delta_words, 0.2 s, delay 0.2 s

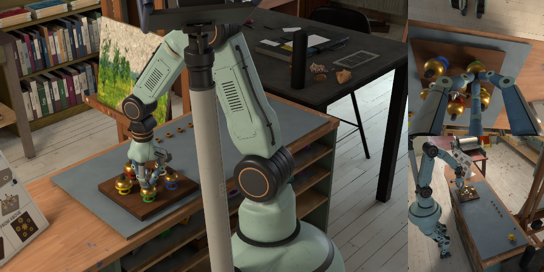R -196 882 1301, 0 100 0, -93 0 -36, 10, tips 0 -12 146, 12 7 146, -12 7 147. Base. Camera 1877, -2 49 87, 100 3 0

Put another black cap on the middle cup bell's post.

R right 0 close 2t500500500i500500500m501500500
